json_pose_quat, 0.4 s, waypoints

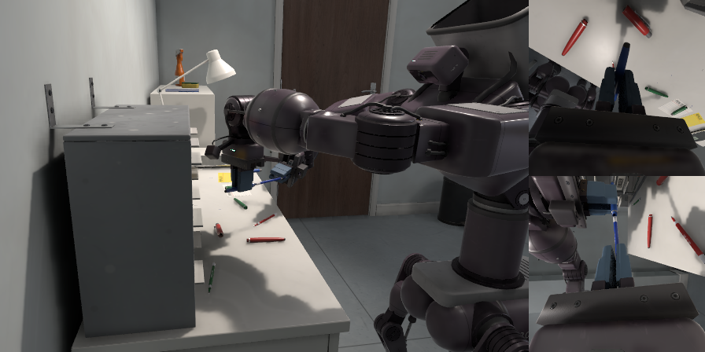R 684 -33 115, 60 80 -9, 14 -22 -96, 5. L 790 51 118, 1 0 -100, 53 -85 0, 10. Camera 911 946 392, -18 -95 -27, -98 18 2
{"right": {"position": [0.684, -0.033, 0.115], "rotation": [0.607, -0.725, 0.145, -0.291], "gripper": 0.005}, "left": {"position": [0.790, 0.051, 0.118], "rotation": [0.001, -0.961, -0.277, -0.004], "gripper": 0.010}}

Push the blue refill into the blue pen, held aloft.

{"right": {"position": [0.692, -0.027, 0.115], "gripper": 0.000}, "left": {"position": [0.790, 0.051, 0.117], "gripper": 0.000}}
